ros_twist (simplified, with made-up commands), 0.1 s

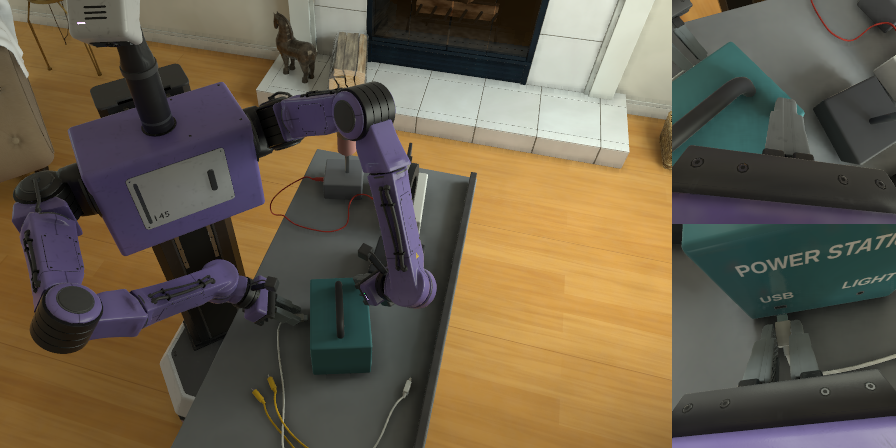R 323 129 40, 30 64 -71, 90 -43 0, 17. L 375 279 138, -70 -13 -71, -19 98 1, 0. Base. Camera 984 -70 1140, -59 29 -75, 46 89 -2

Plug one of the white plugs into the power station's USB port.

right_twist: {linear: {x: 0.015, y: 0.030, z: -0.004}, angular: {x: 0.00, y: 0.00, z: 0.00}}
right_gripper: {position: 0.000}
left_twist: {linear: {x: 0.000, y: 0.000, z: 0.000}, angular: {x: 0.00, y: 0.00, z: 0.00}}
left_gripper: {position: 0.000}
cmd_vel: {linear: {x: 0.000, y: 0.000}, angular: {z: 0.00}}
